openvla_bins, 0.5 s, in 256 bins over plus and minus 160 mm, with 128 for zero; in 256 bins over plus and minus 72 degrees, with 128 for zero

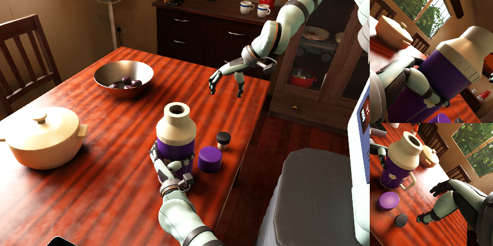R 124 -91 812, -5 78 63, -98 -17 13, 65, tips 13 1 104, 18 79 105, 3 78 105. L -26 76 776, 43 -57 69, 90 30 -31, 81, tips 13 12 102, 18 -98 99, 3 -98 101. Base. Camera 674, 4 -78 -63

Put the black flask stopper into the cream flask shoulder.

137 189 191 128 119 120 207 128 122 128 128 130 128 128 130 128 128 128 128 128 128 128 255 127 127 128 128 128 128 128 128 128 128 128 128
